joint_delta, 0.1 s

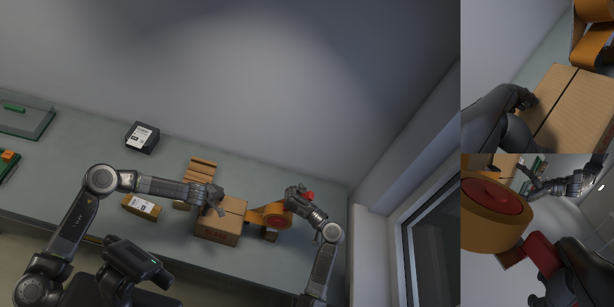R joints 48 57 -12 77 125 -63 -142, 609 -389 309, 96 24 -11, -24 97 3, 0, tips 6 16 123, 14 29 75, 5 31 76, -9 28 73, -19 29 71. L joints 109 -1 -112 77 74 -50 65, 551 -133 132, 1 -1 -100, -91 42 -1, 81, tips 14 0 125, 21 -95 126, 4 -97 125, -13 -98 122, -27 -95 107. Torso joints 244. Base. Camera -202 -169 1387, 63 2 -77, 22 -96 16

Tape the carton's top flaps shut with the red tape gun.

R533509478498490493519500t499503500i498499492m501500498r499500494l502499498 L497499498499500501500498t501499501i500501500m500502500r500500500l499497498 T499 B500500500
